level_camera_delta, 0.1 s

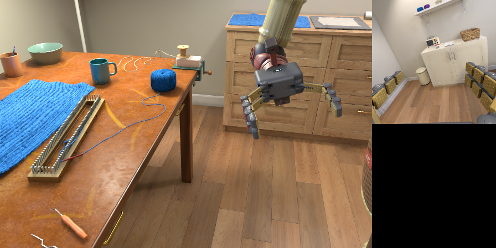R 192 293 504, -2 10 -100, -97 24 4, 132. Camera 567, -1 50 86, 100 2 0

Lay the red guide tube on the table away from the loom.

R462517521512503508460
